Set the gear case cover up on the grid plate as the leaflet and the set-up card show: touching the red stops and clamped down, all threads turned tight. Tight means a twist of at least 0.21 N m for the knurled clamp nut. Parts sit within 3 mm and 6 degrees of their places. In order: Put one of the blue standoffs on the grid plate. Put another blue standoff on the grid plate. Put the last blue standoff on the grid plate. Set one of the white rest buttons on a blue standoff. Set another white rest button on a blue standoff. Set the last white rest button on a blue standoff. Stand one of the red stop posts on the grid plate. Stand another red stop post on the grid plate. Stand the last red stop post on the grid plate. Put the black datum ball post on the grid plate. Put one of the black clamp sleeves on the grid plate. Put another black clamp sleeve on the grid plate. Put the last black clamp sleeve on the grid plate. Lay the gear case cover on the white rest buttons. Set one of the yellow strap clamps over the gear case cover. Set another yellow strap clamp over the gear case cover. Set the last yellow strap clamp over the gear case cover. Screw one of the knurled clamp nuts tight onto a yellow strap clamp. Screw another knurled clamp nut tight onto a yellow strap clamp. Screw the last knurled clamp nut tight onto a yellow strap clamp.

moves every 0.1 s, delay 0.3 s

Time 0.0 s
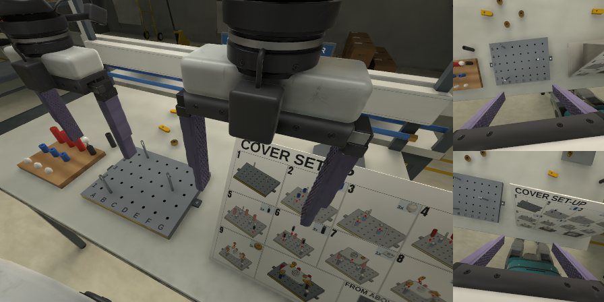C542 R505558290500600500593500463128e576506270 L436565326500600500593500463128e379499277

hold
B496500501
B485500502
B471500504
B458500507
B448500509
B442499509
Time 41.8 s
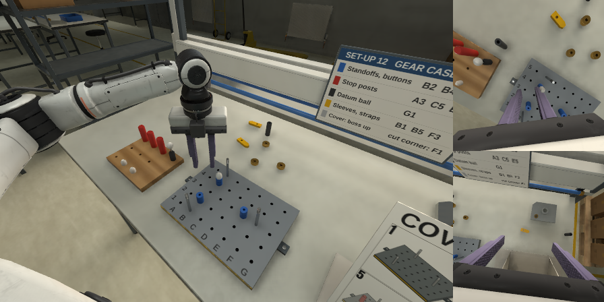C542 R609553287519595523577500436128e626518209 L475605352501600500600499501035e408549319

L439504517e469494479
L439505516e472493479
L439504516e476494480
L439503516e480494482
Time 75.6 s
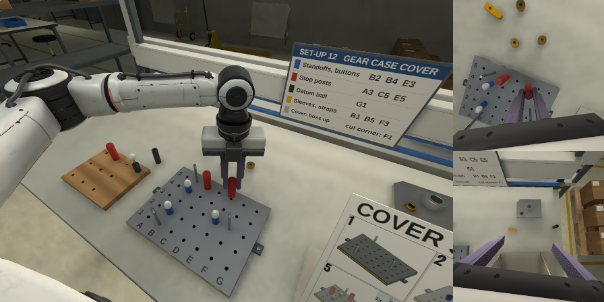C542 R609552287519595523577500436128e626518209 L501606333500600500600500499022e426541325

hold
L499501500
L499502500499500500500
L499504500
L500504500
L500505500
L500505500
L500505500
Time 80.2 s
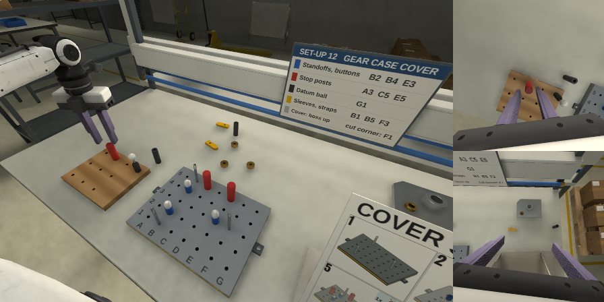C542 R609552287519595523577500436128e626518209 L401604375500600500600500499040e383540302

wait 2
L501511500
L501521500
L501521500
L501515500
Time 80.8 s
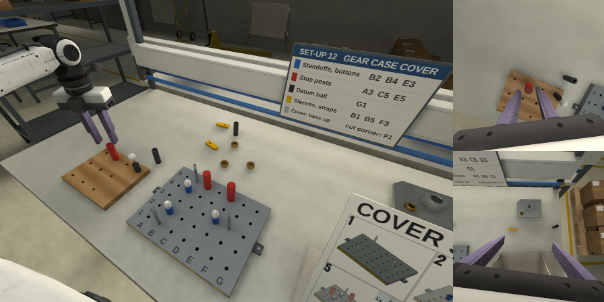C542 R609552287519595523577500436128e626518209 L401605375500600500600500499040e383540302

L500508500
hold
hold
L500500500500500500460
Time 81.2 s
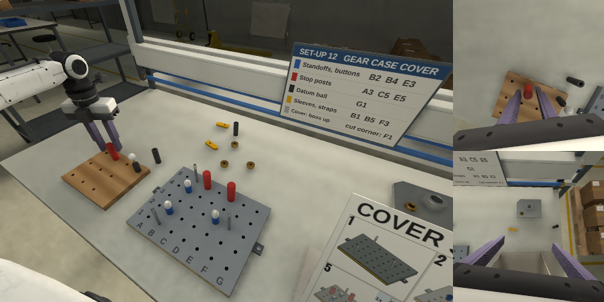C542 R609552287519595523577500436128e626518209 L402612375500600500600500499040e383542302

hold
hold
hold
hold
hold
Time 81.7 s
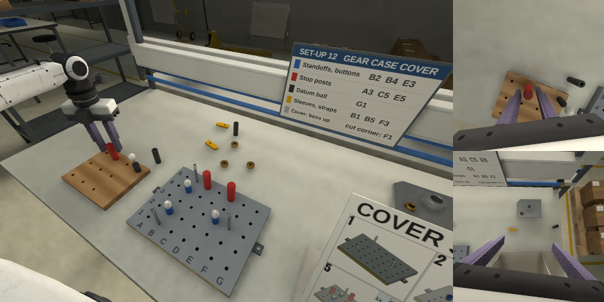C542 R609552287519595523577500436128e626518209 L402612375500600500600500499038e383542302

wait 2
L500489500
L501477500
L503461497
L508451494
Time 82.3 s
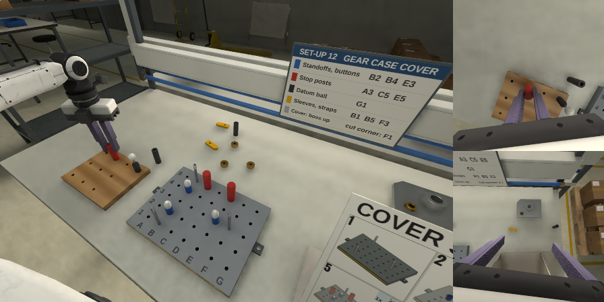C542 R609552287519595523577500436128e626518209 L402612375500600500600500499022e383542302

L520453486
L533462477e497488495
L541475471
L546488467
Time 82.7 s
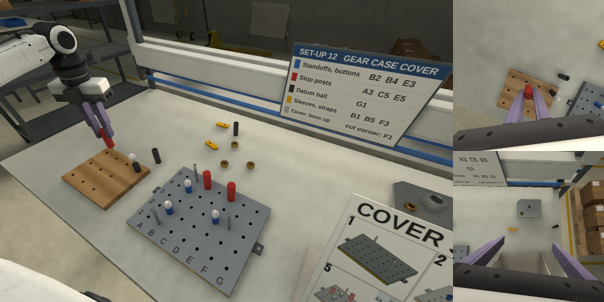C542 R609552287519595523577500436128e626518209 L406592372500600500600500499022e383538302

L549496465
L550499465
L550500465
L550502465
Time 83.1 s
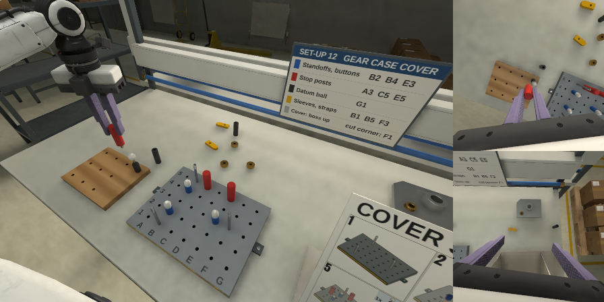C542 R609552287519595523577500436128e626518209 L425584358499600501600501499022e381536300

L548512466
L543525470e510501510
L531539478
L519546487
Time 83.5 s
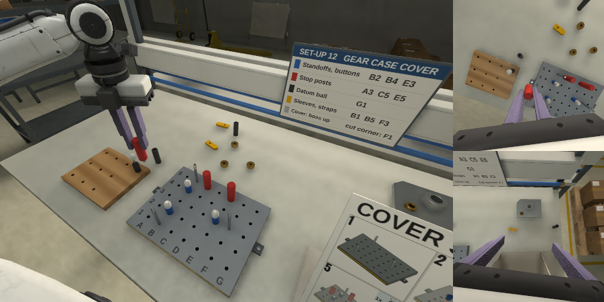C542 R609552287519595523577500436128e626518209 L446586343499600501600501499022e385536304

L509540493
L503527497
L501513500
L500504500
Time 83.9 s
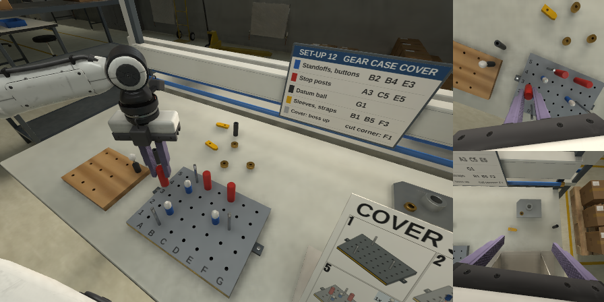C542 R609552287519595523577500436128e626518209 L456602337499600500600501499022e387539306

hold
hold
hold
hold
hold
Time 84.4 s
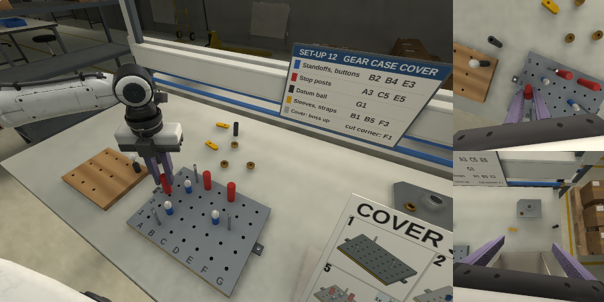C542 R609552287519595523577500436128e626518209 L456607337500600500600500499022e387541306

L500501500
L500502500
L500503499
L500504499
L500505500
L500505500
L500505500
